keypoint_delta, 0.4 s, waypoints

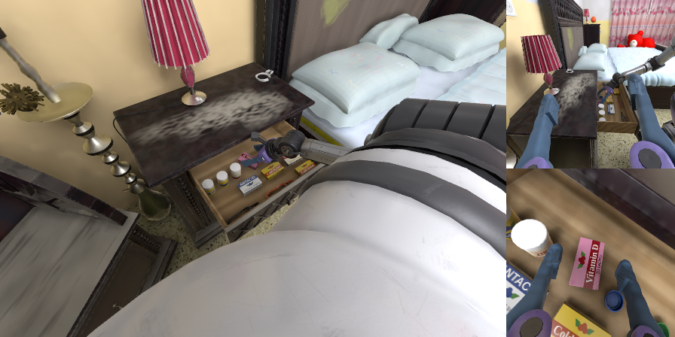R -5 591 495, -60 71 37, 52 -1 86, 79. L -411 190 230, 76 7 64, 64 -23 -73, 100. Camera 648, 0 81 59, 100 0 0

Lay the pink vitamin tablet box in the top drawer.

R530411456501500500501500500 L500500500
